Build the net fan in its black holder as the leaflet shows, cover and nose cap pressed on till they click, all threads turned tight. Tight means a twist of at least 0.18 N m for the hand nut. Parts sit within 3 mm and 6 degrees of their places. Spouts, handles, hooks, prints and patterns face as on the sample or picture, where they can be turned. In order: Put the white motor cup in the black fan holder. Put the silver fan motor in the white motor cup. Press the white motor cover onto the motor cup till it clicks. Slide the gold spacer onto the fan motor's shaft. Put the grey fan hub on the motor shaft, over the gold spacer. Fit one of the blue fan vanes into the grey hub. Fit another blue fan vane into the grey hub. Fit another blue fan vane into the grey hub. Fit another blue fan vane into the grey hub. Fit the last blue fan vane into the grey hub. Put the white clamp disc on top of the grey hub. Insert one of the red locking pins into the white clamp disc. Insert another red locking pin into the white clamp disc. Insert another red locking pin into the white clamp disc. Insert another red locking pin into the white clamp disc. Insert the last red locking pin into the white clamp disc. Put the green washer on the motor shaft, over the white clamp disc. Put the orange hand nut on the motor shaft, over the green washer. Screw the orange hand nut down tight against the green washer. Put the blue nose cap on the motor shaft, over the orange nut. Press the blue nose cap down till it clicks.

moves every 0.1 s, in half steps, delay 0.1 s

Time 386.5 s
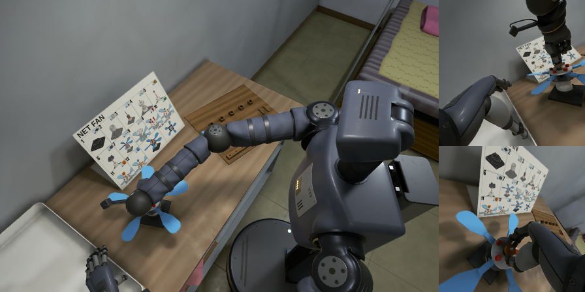C555 R444732358500600500490500600020t513529624i524563625m505565625r490542556l478541551e506674384 L426732302490582556560550438096t515512623i521394624m504394625r487393622l472396602e519700237

hold
hold
hold
hold
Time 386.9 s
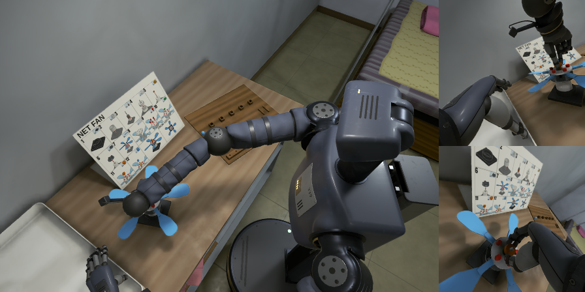C555 R445732358500600500500500600020t514530624i524563625m505565625r490542556l478541551e507674383 L427732302490582556560550438096t515512623i521394624m504394625r488393622l472396602e519700237

hold
Lt501500500i500499500
Lt520488503i501493497m500496500r500499500
Lt550458495i502483492m500486497r499491497l499498499
Lt557429477i504469479m500466488r498484494l495492495
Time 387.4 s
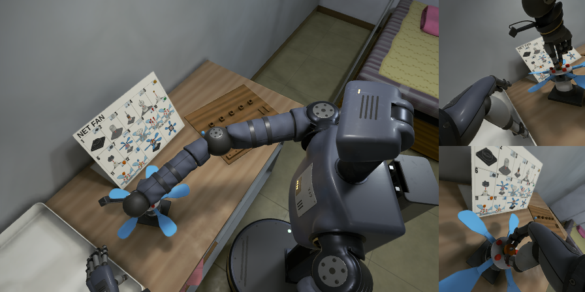C555 R445732358500600500500500600020t514530624i524564625m505565625r490542556l478541551e507674383 L427732302490582556560550438096t521509624i521393624m504393625r487393622l472396602e519700237

Lt532413458i504471478m500467485r496471483l491486489
Lt492425457m500473483l491486487
Ri497487496 Lt477455474i502491491r498486489l494491491
Lt484482490m501493492r499495495l497496495
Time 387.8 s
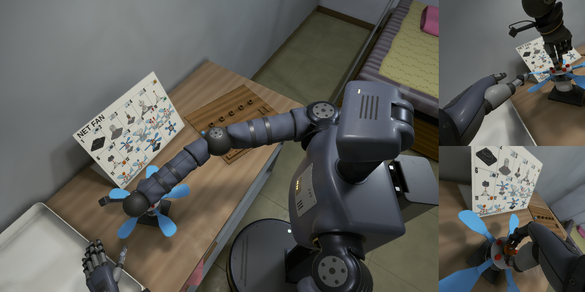C555 R445732358500600500500500600020t515530624i524564625m505565625r490542556l478541551e507674383 L427732302490582556560550438042t575416586i525363605m504354610r484364607l464383593e519700237

Lt494498501i502500500m500506505r499500500
Lt494508510i502511509m500558523r501526516l500510507
Lt488515515i502521515m501602498r505580511l507549515
Lt480519514i502520512m501594454r507597470l515577489
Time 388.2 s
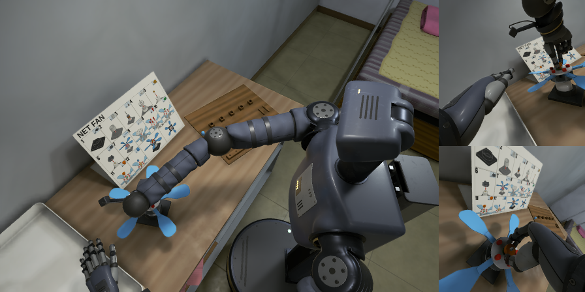C555 R445732358500600500500500600020t515530624i523564625m505565625r490542556l478541551e507674383 L427732302490582556560550438020t557401580i527365607m504367618r483367609l462384593e519700237

Lt481514508i501515507m497548440r505565441l514565457
Lt487508503i501506502m499508466r502520449l513527454
Lt494503501i500501499m501500488l504503476
Lt499502501i500498498m501500495r500500494l501500493
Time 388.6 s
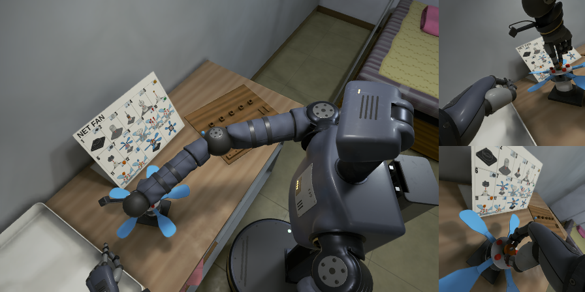C555 R444732358500600500500500600020t515530624i523564625m505565625r490542556l478541551e507674383 L427732302490582556560550438000t536419594i528391623m505460571r490463571l478463571e519700237

R500506500t504516496i499491498m500493498 L504500503497500499500i500497498r500500498
R500502500t501505499i500497499m500498499 L524500507489504497500t500501500i501497498l500500498
R500498500t500499500i500501500m500501500 L545500512480506497500i501496497r500500499
R500498500500490500500t500498500i500502500m500502500 L554500516473508496500i501496497l500500498
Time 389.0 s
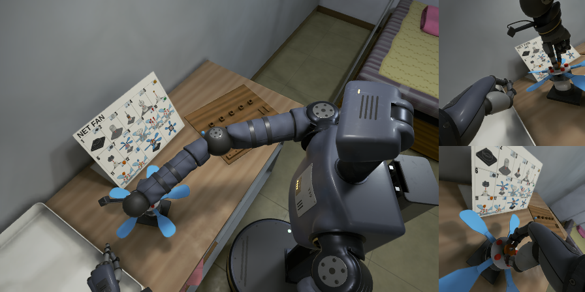C555 R444732358500600500500500600021t515529624i524564625m505565625r490542556l478541551e507673383 L427732302490583555560549437000t533421595i528394624m506460564r490462559l478463557e520699235

R500498500500474500500t500497500i499503500m500503500 L554500521469510494500
R501498502500442500500t500496500i500504500m500504500 L552500524468510495500l500499499
R501500502500412500500t500496500i500504500m500505500r500499504l501498502 L550502525469508496500l500499499
R502500504500394500500m501503500l500498505e501484613 L550504530469508496500
